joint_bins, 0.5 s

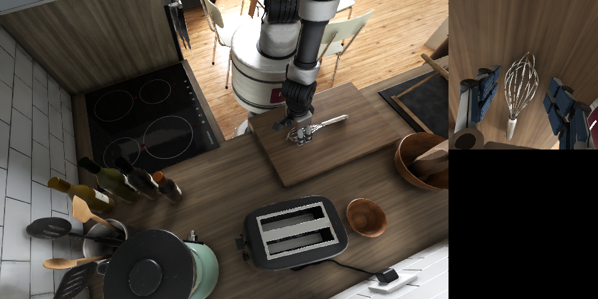R joints 22 35 133 39 21 -147, 346 -62 79, 1 24 -97, -100 4 0, 79. Torso joints 197. Camera 670 -448 801, -45 13 -89, 38 92 -6

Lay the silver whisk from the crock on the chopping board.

132 72 123 72 182 187 202 128
